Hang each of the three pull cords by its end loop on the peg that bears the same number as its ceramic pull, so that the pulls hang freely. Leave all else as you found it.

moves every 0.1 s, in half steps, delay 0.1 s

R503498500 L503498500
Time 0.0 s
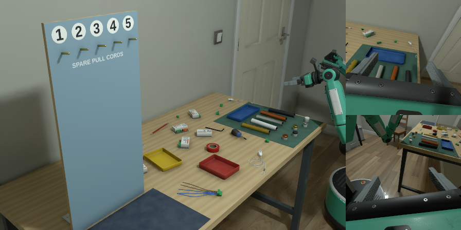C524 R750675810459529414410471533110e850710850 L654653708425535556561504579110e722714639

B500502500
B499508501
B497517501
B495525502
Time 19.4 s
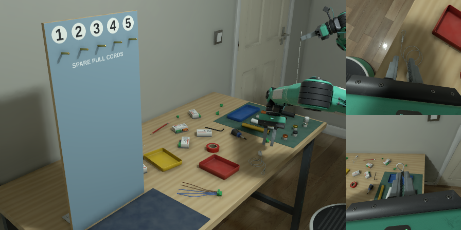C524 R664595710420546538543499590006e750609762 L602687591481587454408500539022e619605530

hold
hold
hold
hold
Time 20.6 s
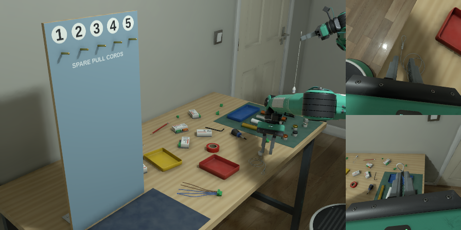C524 R664595710420546538543499590006e750609762 L599696581481587454408500539022e623616519

L489540457499500502500
L492534467
L495528479
L499520492
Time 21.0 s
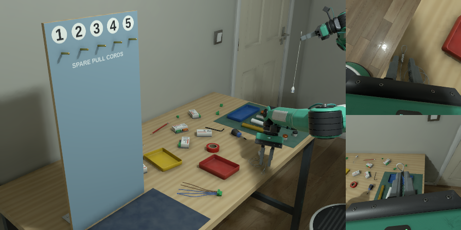C524 R664594710420546538543499590006e750609762 L596704574480587454408500539022e625625513

L502514497
L503506500
hold
hold
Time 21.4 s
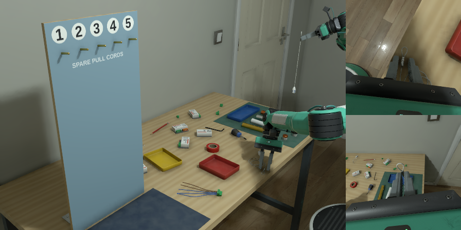C524 R664594710420546538543499590006e750609762 L596706573480586454408500539022e625624514

hold
hold
L503502500502500501484
hold
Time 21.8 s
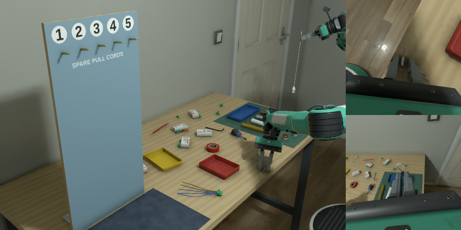C524 R664595710420546538543499590006e750609762 L596706573480586454408500539022e625625514

hold
L498502499500500500500
L500502500
L502484501500502500500
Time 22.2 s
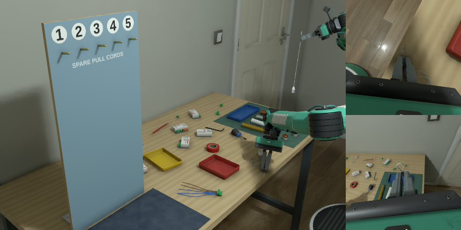C524 R664595710420546538543499590006e750609762 L596706573480586454408500539006e625624514

L502460504499506502500
L503426512496516505500
L506400519491526506500
L507388525488532506500e505430516
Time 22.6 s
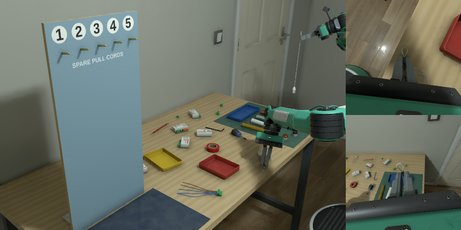C524 R664595710420546539543499590006e750609762 L596696575475585454412499547006e626622513

L505388526487536508500e514394525
L505394526488536509500e522392524
L505398526490536510500e530404520
L503402527490536510500e537410517
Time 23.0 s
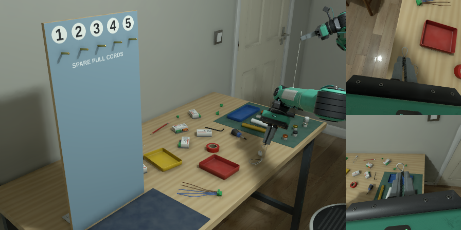C524 R664595711420546539543499590006e750609762 L597673581458579456427499568006e631601516

L503402527490536513500e540426510
L504404528490536513500
L504404528492536514500
L503406527492536514500
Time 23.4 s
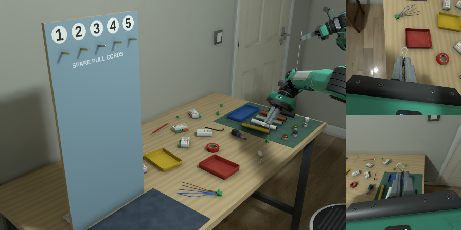C524 R664595710420546538543499590006e750609762 L597653587441572464447499585006e639590516

L503406527492536517500
L504406528494534518500
L504404528495534516500
L504404528495534516500
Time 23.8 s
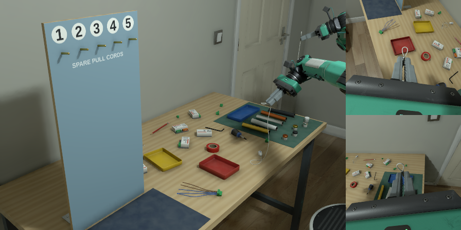C524 R664595710420546538543499590006e750609762 L597633593425563478471499596006e647587512

L503406527497534518500
L503406527499536519500
L504406525500536520500
L505402524502534521500
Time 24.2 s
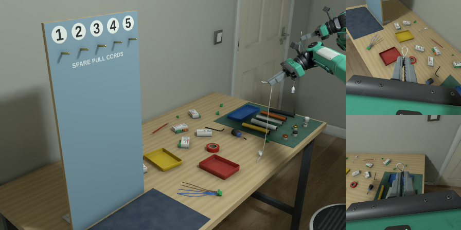C524 R664595710420546538543499590006e750609762 L598613598415553498497499600006e651590506

L505402524502532521500
L506402522503532522500
L506400519505532524500
L505400516505532524500
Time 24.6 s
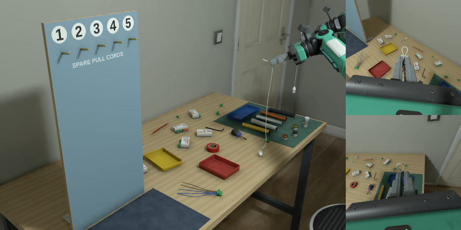C524 R664595710420546538543499590006e750609762 L598593603410539520521499598006e652596502

L505400516508532523500
L505396514509532524500
L504396508511530526500
L503410502511522523500
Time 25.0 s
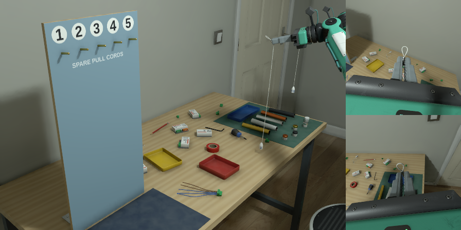C524 R664595710420546538543499590006e750609762 L598571606412522542543499590006e650601500

L503432500510516517500
L503460500506510512500
hold
hold
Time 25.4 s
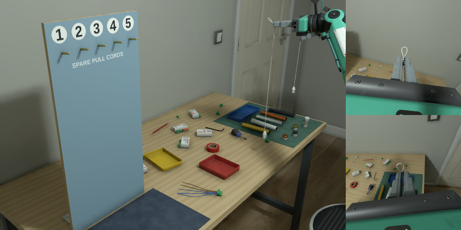C524 R664595710420546538543499590006e750609762 L598559606415510552553500585006e649604500

L504498501
hold
hold
hold
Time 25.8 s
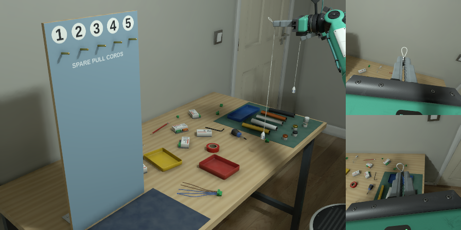C524 R664595710420546538543499590006e750609762 L598559606415510552553500585006e649604500

L504498501
hold
hold
L504498501
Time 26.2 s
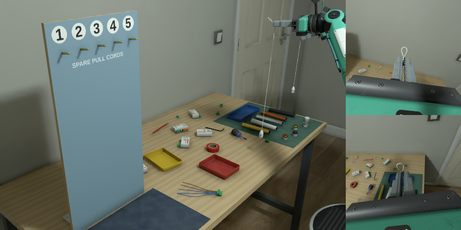C524 R664595710420546539543499590006e750609762 L598559606415510552553500585006e649604500

hold
hold
hold
hold
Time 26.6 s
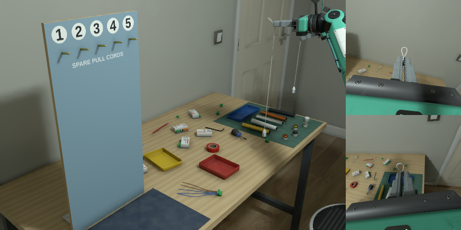C524 R664595710420546538543499590006e750609762 L598560606415510552553500585006e649604500

hold
hold
hold
hold
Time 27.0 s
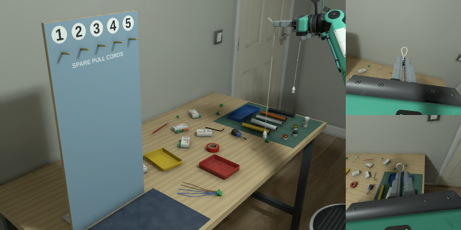C524 R664595710420546538543499590006e750609762 L598560606415510552553500585006e649604500

hold
hold
hold
hold
